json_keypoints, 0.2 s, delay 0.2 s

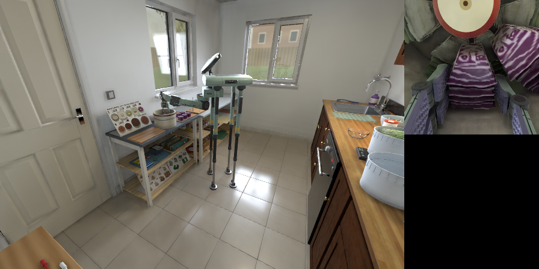R 640 -142 880, -2 -9 -100, 99 -17 -1, 52. Base. Camera 383 1782 1467, -7 -91 -41, -100 8 -1
{"arm": {"points": [643.1, -131.4, 999.5, 605.1, -136.0, 880.3, 675.7, -147.8, 879.8]}, "base": [0.0, 0.0, 0.000]}

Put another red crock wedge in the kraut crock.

{"arm": {"points": [643.1, -131.4, 999.5, 597.6, -134.7, 880.4, 683.2, -149.1, 879.7]}, "base": [0.1, 0.1, 0.000]}
